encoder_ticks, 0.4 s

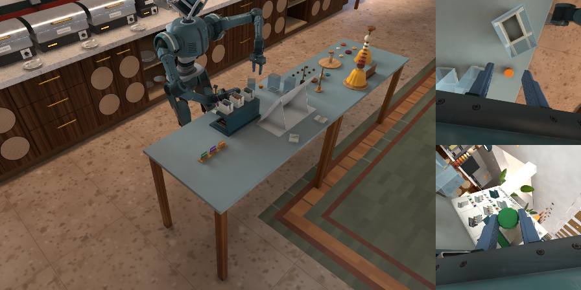R joints 61 24 -123 93 -85 -70 -101, 440 37 162, 62 71 34, 10 -50 86, 33. L joints 108 66 -121 118 90 -74 -41, 389 299 182, 0 -1 -100, -100 0 0, 48. Torso joints 443. Base. Camera 1736 -1385 1362, -55 52 -66, 70 71 -2
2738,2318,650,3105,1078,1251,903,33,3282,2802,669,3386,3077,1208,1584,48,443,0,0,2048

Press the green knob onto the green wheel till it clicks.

2723,2303,669,3102,1109,1251,864,14,3282,2803,669,3386,3077,1208,1584,48,443,0,0,2048
